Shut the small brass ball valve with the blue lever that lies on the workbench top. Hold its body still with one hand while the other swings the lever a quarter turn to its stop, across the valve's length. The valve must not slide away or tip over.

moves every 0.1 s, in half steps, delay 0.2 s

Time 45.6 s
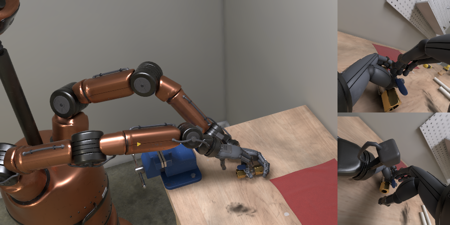C540 R526780512521598503598479495070t513498604i518581605m503581605r490580602e418730494 L542787507516522404401500484035t510485604i518436605m503436605r489436602e458728570

R497508510 L497504515495504509500t496508499
R499508506m501500501 L497504515496506508500t497508500
R498508504 L497502515495510506500
L498502514496510505500t499504500
Lt500501500
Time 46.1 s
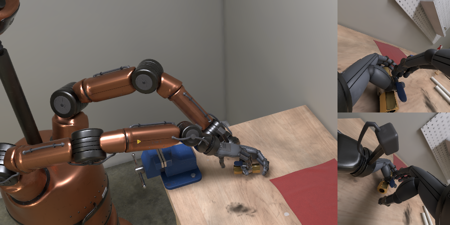C540 R526781515521598503598479495070t513498604i518581605m504581605r490580602e418730495 L541787510509517402401492489048t509493604i518433605m503432605r489432602e459729574

R499502498m500499500
L501498504t501498500
Ri498497501 L501498504t501497500
R506500501499502498500t500503501i499496501r500495500 Lt502496500
R517502502501504494500t500510501i499492501m500498500 Lt502495500
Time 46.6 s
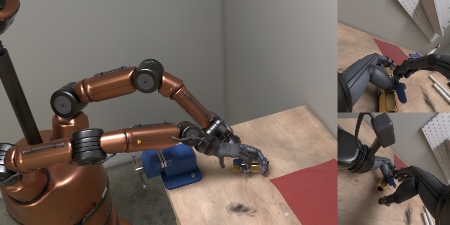C540 R526782515521598503598480495071t513498604i518583605m504581605r490580602e418730495 L541787511507517402401491491049t510494604i518432605m503432605r489432602e459729575

R519508505500506490500t500515501i500490501m500496500 Lt502495500
R513514507499508486500t501518500i500490501m500495500r500499500e503502513 Lt501495500
R506514508499508486500t500508500i500495501m500497500r500498500 Lt501496501
R502512506499506488500t500504499i500496500 Lt501496501
R501508504t500508498i500490499m500493499r499493500
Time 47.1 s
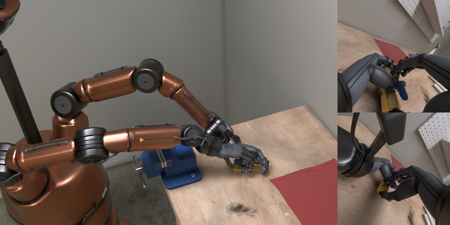C540 R530784516530595501595470490049t513513605i518574606m504576605r490576602e419732499 L541787511507517402401491491044t512489604i518432605m503432605r489432602e459729575

hold
R500502500t501505499m500493500r500492500
Rt501502500i499495500m500497500r500496500
Rt501500500i500499500m500501500r500501500
Rt500498500i500502500m500503500r500505500
